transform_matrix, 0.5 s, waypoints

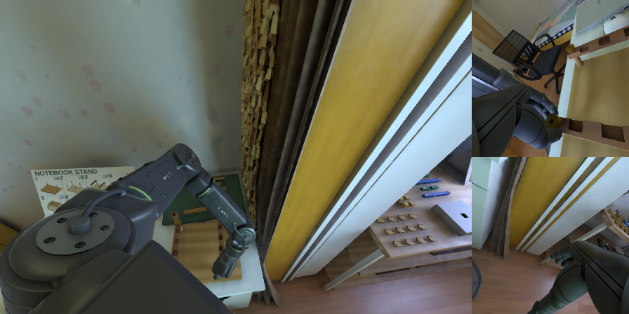R 223 -260 735, -9 -3 -100, 95 29 -10, 81, tips 13 -10 103, 18 89 104, 3 90 105, -11 90 102, -24 88 86. L 250 200 840, 0 0 -100, 99 -10 0, 17, tips 11 -24 104, 20 -53 105, 5 -54 105, -8 -35 47, -18 -35 43. Base. Head 35 45. Camera 119 47 1597, 58 41 -70, 58 -81 0
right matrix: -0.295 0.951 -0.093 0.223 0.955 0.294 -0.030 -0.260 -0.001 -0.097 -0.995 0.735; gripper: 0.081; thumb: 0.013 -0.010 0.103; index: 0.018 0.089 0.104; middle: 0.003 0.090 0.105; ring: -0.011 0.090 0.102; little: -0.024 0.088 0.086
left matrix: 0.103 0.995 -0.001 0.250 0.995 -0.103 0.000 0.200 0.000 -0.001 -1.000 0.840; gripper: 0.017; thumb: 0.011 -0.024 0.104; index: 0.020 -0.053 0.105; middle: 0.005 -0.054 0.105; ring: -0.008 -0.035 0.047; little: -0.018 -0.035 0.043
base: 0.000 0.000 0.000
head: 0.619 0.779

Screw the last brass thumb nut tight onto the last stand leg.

left matrix: -0.241 0.970 -0.001 0.250 0.970 0.241 -0.002 0.199 -0.002 -0.001 -1.000 0.840; gripper: 0.023; thumb: 0.011 -0.021 0.104; index: 0.021 -0.056 0.105; middle: 0.005 -0.058 0.105
head: 0.617 0.779
